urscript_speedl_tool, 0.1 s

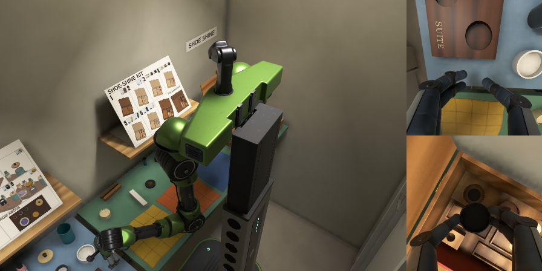R 309 1317 1754, 1 95 33, 100 0 -5, 47, tips 0 -32 145, 12 32 147, -12 32 146. L -391 1298 690, -2 100 -4, -77 1 64, 27, tips 0 23 145, 12 -21 146, -12 -22 147. Base. Camera 2240, 0 66 75, 100 0 0

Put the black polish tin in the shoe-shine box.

speedl(in_tool([0.000, 0.000, 0.000, 0.03, -0.03, -0.03]), a=5) # right
rq_move(191) # right
set_thumb([0.000, 0.000, 0.000]) # right
set_index([0.000, 0.000, 0.000]) # right
set_middle([0.000, 0.000, 0.000]) # right
speedl(in_tool([0.000, 0.000, 0.000, 0.00, 0.00, 0.00]), a=5) # left
rq_move(200) # left
set_thumb([0.000, 0.000, 0.000]) # left
set_index([0.000, 0.000, 0.000]) # left
set_middle([0.000, 0.000, 0.000]) # left
set_base([0.000, 0.000, 0.00])
